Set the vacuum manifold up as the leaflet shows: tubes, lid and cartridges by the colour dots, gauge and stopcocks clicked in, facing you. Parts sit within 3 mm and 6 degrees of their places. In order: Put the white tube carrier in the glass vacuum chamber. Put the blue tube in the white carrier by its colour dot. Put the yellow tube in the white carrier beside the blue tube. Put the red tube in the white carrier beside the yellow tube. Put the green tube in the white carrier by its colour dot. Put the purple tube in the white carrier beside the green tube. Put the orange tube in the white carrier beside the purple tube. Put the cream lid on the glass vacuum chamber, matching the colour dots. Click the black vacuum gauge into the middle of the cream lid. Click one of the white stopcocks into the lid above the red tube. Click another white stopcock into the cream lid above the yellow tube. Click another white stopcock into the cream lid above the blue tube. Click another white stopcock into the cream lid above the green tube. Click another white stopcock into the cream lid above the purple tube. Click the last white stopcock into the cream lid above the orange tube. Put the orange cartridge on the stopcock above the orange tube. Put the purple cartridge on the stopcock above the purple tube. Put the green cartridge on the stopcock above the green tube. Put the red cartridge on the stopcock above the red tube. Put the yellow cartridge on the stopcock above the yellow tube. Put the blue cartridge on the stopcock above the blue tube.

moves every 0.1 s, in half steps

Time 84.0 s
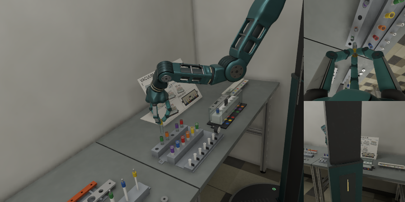C525 R492624475499600500565501424010t500489652i512507652m488507652e569577472

R572486552502536498500
R571490552502538498500
R571492552500538498500
R571492552500538498500
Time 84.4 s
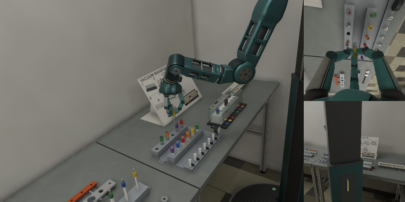C525 R507621486499600500543500410010t500489652i512507652m488507652e579582475

R571494552502536498500
R569494552502536498500
R571496552500536498500
R570496550500536500500
